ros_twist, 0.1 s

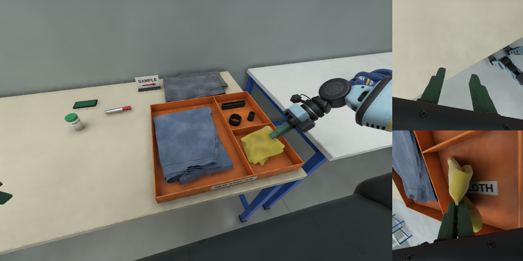R 453 -377 96, 1 65 -76, -2 -76 -65, 4. L 395 361 193, 7 -6 -100, -71 -71 0, 40. Base. Head -14 48. Camera 177 -19 520, 65 -16 -74, -24 -97 0

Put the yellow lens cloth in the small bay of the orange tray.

right_twist: {linear: {x: -0.001, y: -0.059, z: -0.051}, angular: {x: -0.04, y: 0.01, z: 0.00}}
right_gripper: {position: 0.006}
left_twist: {linear: {x: 0.000, y: 0.000, z: 0.000}, angular: {x: 0.00, y: 0.00, z: 0.00}}
left_gripper: {position: 0.040}
cmd_vel: {linear: {x: 0.000, y: 0.000}, angular: {z: 0.00}}
head: {pan: 0.00, tilt: 0.00}
